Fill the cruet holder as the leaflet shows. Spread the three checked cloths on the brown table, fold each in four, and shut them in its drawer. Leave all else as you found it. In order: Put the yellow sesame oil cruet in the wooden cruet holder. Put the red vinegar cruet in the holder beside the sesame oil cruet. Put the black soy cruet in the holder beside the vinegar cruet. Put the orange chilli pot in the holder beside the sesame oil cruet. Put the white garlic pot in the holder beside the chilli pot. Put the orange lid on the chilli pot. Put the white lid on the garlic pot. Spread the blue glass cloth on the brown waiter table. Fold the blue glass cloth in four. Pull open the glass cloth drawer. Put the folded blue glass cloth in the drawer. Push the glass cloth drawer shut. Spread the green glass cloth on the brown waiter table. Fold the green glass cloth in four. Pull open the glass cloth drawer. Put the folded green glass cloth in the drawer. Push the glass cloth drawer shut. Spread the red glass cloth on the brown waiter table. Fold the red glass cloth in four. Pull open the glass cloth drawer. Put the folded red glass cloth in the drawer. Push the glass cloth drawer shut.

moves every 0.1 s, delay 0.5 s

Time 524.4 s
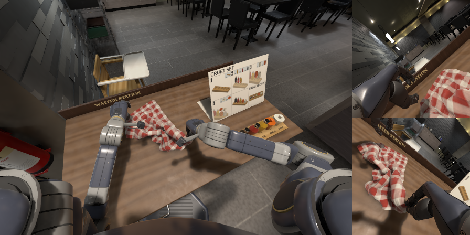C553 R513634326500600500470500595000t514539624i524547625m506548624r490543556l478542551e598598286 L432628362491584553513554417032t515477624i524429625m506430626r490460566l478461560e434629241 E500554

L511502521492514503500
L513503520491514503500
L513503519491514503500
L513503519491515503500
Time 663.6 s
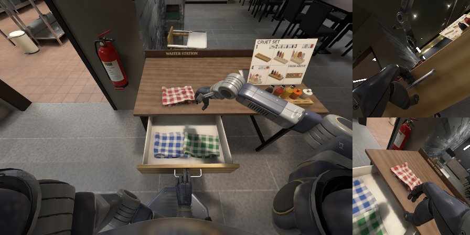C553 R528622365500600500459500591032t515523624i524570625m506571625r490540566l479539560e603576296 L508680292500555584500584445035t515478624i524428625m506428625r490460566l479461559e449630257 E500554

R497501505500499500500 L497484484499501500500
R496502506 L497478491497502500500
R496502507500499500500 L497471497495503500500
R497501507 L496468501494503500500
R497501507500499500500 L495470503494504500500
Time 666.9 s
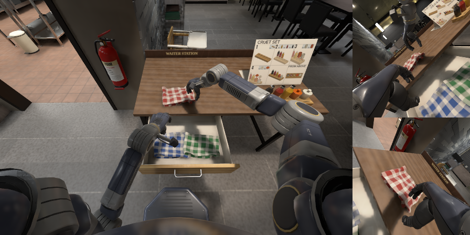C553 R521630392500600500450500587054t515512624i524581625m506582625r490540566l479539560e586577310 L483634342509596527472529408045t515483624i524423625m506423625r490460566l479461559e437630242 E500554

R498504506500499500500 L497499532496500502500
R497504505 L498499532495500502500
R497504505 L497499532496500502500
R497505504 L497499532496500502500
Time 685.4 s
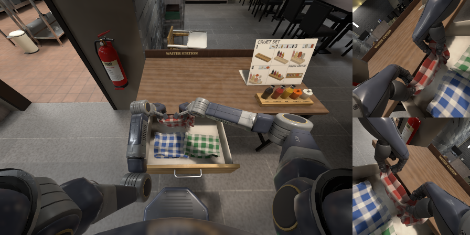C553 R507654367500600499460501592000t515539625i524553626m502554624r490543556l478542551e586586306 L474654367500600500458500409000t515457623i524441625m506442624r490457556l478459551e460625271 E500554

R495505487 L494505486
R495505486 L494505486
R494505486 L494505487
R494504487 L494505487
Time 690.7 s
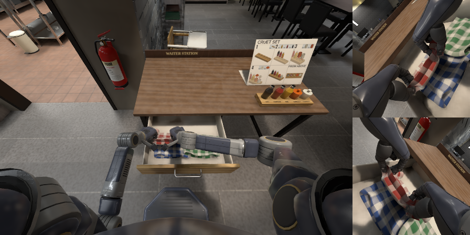C553 R495671338500600500460500592000t515539625i524553626m502554624r490543556l478542551e581605295 L461671338500600500458500409000t514457623i524441625m506442624r490457556l478459551e438629239 E500554

R501506486 L501506486
R501506486e502502496 L501506486
R501505488 L500505488
R501504490 L500504490
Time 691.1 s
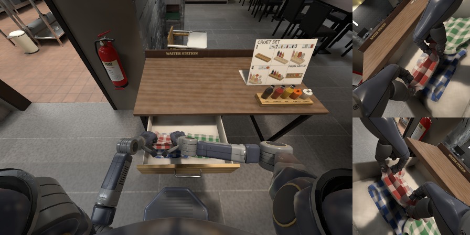C553 R495673332500600500460500592000t515539625i524553626m502554624r490543556l478542551e582607292 L461673332500600500458500409000t514457623i524441625m506442624r490457556l478459551e433628233 E500554

R500502492 L500502493
R500501495 L500501495
L500501497
hold
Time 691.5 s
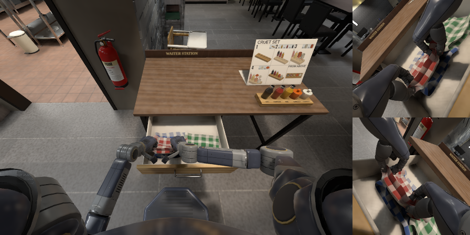C553 R495676326500600500460500592000t515539625i524553626m502554624r490543556l478542551e583609289 L461676326500600500458500409000t514457623i524441625m506442624r490457556l478459551e429626229 E500554

R500500499
hold
hold
hold
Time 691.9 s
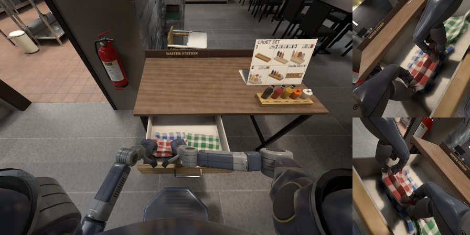C553 R495677323500600500460500592000t515539625i524553626m502554624r490543556l478542551e583610287 L462677323500600500458500409000t514457623i524441625m506442624r490457556l478459551e427624226 E500554

hold
L501500499
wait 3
R501501498 L500501499
R501503498500499501500 L500503498
R500505497 L500505497e495498500
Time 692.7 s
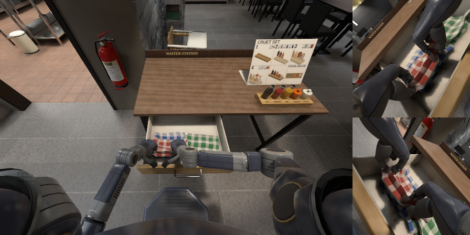C553 R495678323500600500460500592000t515539625i524553626m502554624r490543556l478542551e583610287 L462678323500600500458500409000t514457623i524441625m506442624r490457556l478459551e427624226 E500554

R500507497 L500507497
R500508496 L500508497
R501507496 L500507497
R501505497 L500505497
R500504498 L500503498500499500500
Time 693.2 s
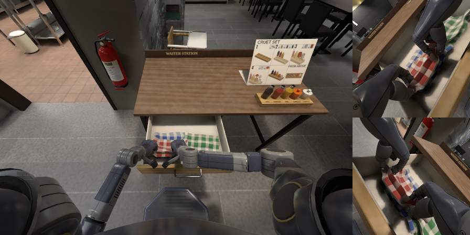C553 R495678322500600500460500592000t515539625i524553626m502554624r490543556l478542551e583610287 L462678323500600500458500409000t514457623i524441625m506442624r490457556l478459551e427624226 E500554

R500502499 L500502499
hold
hold
hold
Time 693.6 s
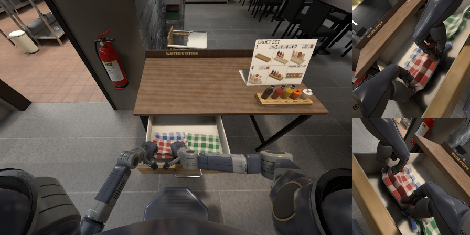C553 R495682321499600500459500591000t515539625i524553626m502554624r490543556l478542551e583611286 L462682322500600500458500409000t514457623i524441625m506442624r490457556l478459551e425624225 E500554

Rt504533484i496483492m503488493r500500501 Lt504475487i498512495m500512494r499501501
Rt501514493i499496497m503498497r500499502l501498502 Lt502492495i499503498m500502497l500500503
Rt500493498i501514500m503511500r500499505l501499505 Lt501512500i500493500m500491500r500502505l501502507
Rt499484499i500514499m502516501r500498505l501498505 Lt500520501i500489501m499488501r500502509l500501505
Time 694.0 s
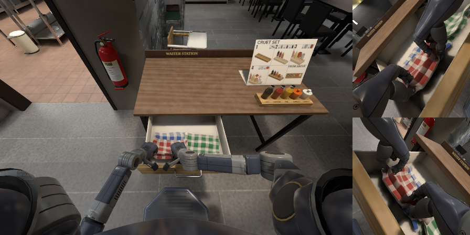C553 R495683321499600500459500591000t515539625i524553626m502554624r490543556l478542551e582612285 L462683321500600500459500409000t514457623i524441625m506442624r490457556l478459551e425624225 E500554

Rt499481501i500516499m503516502l500499503 Lt500522502i500489501m500488502
Rt500489501i500507500m502508501r500500502l500500502 Lt500511501i500495501m500494501l500500502
Rm501502500r500500502l500500502 Lm500499501r500500502
Rt500501500m500499500r500500502
Rt500501500r500500502l500500502
Rr500500502 Ll501501501
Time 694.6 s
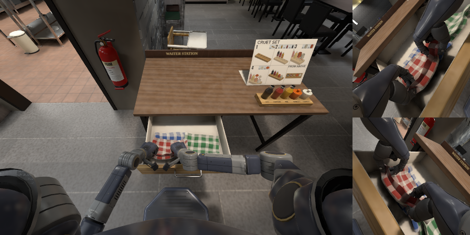C553 R495683321500600500459500591015t515533623i524564626m505563624r490542561l479540555e582612285 L462683321500600500459500409016t515466623i524435625m506435624r490459561l478460557e425624225 E500554

Rl501500501
Rr500499501
hold
hold
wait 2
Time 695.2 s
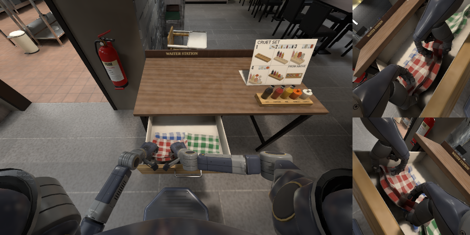C553 R495683321499600500459500591032t515523624i524571626m507570625r490541565l478540559e582612285 L462683321500600500459500409032t515477624i524430626m506430626r490460566l478461559e425624225 E500554

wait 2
R500495499 L500497499
R500490499 L500493499
R501485499 L500489499
R501480499 L500486499
R501476499 L500484498
R501473499500501499500e504493508 L500482498
R502472499e504492508 L500482498
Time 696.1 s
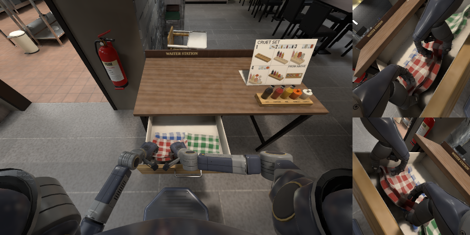C553 R495681321499600500459500591032t515523624i524571626m507570625r490540566l479540559e583612285 L462682321500600500459500409032t515477624i524430626m506430626r490460566l479461559e425624225 E500554

R504472500e506491506 L500482498
R506473501e508490505 L500481498501500500500
R507474502 L501481497
R509474502 L502482496502499499500
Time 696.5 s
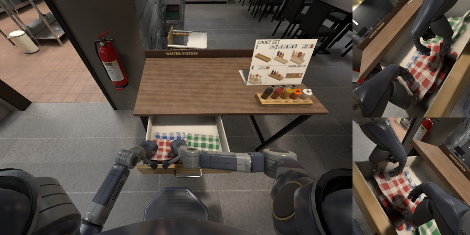C553 R496674321499600500459500591032t515523624i524571626m507570625r490540566l479540559e584610287 L462677321500600500459500409032t515477624i524430626m506430626r490460566l479461559e425623225 E500554

R510475502 L502482496503498499500
R512477504 L501482496503498499500
R515479506 L502482495503498499500
R517481507 L502483494503498499500
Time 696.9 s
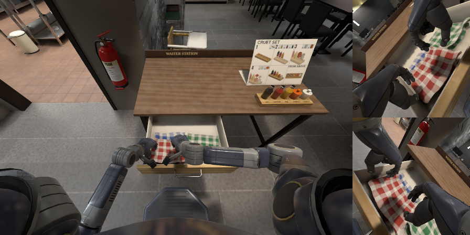C553 R498660321500600500460500592032t515523624i524571626m507570625r490540566l479540559e587606289 L462668320500600501459501409032t515477624i524430626m506430626r490460566l479461559e425623224 E500554

R519482507e518482499 L502485494504497499500
R520483508 L502487493504497499500
R521484509 L503488491504497498500
R521484509 L503490490504497498500
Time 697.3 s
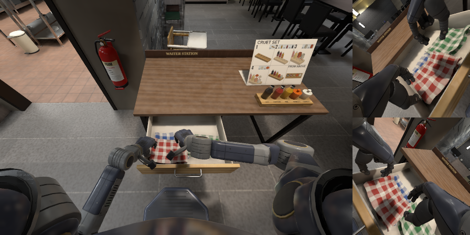C553 R503650323500600500460500592032t515523624i524571626m507570625r490540566l479540559e591601290 L462660319502600505462505408032t515477624i524430626m506430626r490460566l479461559e424622222 E500554

R521484508 L503491490505496499500
R521484508 L503493489505496499500
R521484509 L503494488505496499500
R521484509e515479491 L503495488505496499500
